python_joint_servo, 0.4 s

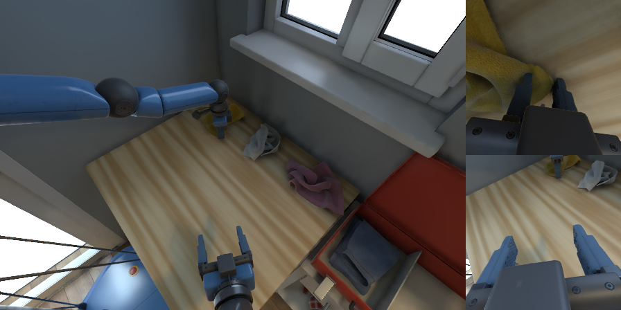R joints 33 -11 125 70 -104 -68, 406 -185 937, 43 81 -41, 88 -47 0, 81. L joints -3 56 19 -3 -72 -32, 706 194 776, 4 5 -100, -59 -80 -7, 31. Torso joints 627. Base. Camera 327 -321 1472, 39 45 -80, 75 -66 -1
right.servo_j([0.574, -0.184, 2.190, 1.216, -1.814, -1.195])
right.gripper.move(0.081)
left.servo_j([-0.054, 0.978, 0.326, -0.055, -1.264, -0.564])
left.gripper.move(0.031)
torso.move(0.627)
base.move(0.000, 0.000, 0.000)

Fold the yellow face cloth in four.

right.servo_j([0.573, -0.183, 2.192, 1.216, -1.814, -1.191])
left.servo_j([-0.049, 1.028, 0.218, -0.080, -1.197, -0.556])
left.gripper.move(0.024)
torso.move(0.626)
